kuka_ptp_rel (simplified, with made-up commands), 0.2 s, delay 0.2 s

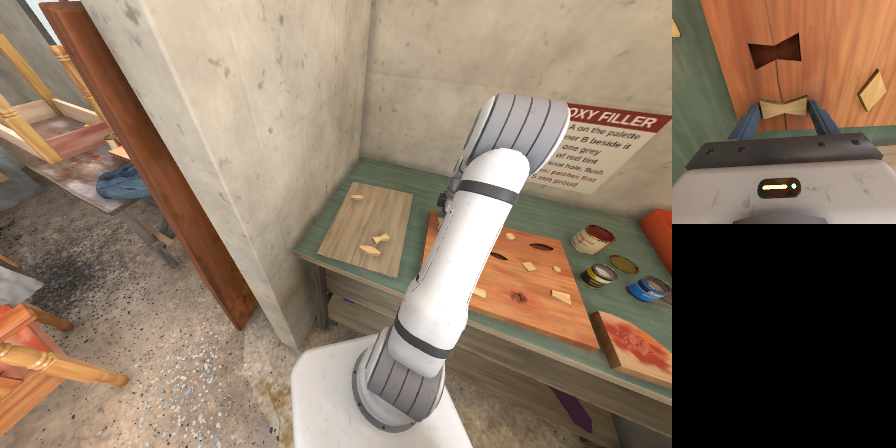R joints 41 32 100 0 48 -100, 471 -359 39, 0 1 -100, -85 52 1, 71. Torso joints 415. Base. Camera 2 133 627, 67 -14 -73, -21 -98 0

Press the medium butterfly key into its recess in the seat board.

PTP_REL {A1 -3.05, A2 -3.74, A3 4.59, A4 0.14, A5 -0.96, A6 12.20}
